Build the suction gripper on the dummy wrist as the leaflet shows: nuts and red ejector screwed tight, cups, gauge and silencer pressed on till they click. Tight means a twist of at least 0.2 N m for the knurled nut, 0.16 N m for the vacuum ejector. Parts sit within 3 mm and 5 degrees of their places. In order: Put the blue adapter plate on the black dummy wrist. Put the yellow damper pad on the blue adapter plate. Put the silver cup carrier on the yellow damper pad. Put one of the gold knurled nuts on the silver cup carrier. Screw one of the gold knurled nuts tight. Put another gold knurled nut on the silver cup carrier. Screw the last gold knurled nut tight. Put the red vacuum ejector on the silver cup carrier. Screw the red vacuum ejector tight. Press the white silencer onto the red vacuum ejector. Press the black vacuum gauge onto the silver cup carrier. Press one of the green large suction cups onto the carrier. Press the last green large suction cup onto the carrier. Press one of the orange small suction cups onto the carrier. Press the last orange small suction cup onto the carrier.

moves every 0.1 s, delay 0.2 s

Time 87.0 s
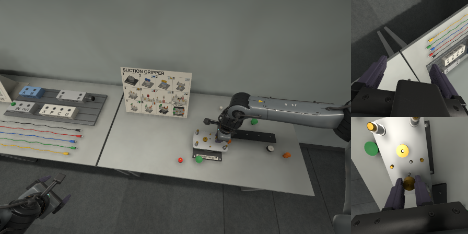C561 R554681316500600500516500599025e612575287 L382654259468588535437453562094e359571181

R499502500
hold
hold
hold
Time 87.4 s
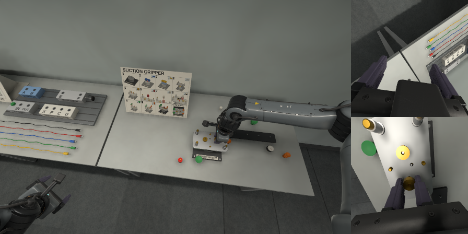C561 R554684316500600500514500599025e610577288 L383654259468588535437453562094e359571180

R501502500
R501505500
R501505500
R500503500
R500502500
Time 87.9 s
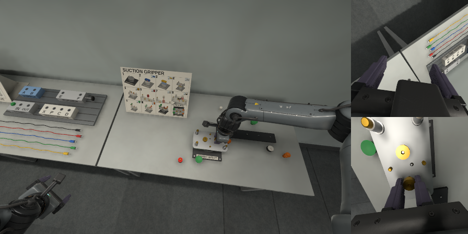C561 R554685316500600500514500599025e610578288 L383654259468588535437453562094e359571180

R500502500
R500503500
R500503500
R500502500
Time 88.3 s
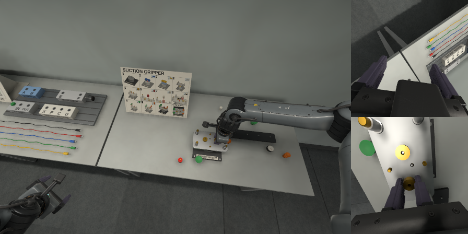C561 R554686316500600500514500599025e610579288 L383654259468588535437453562094e359571180

hold
hold
R500502500
R500503500500503500500
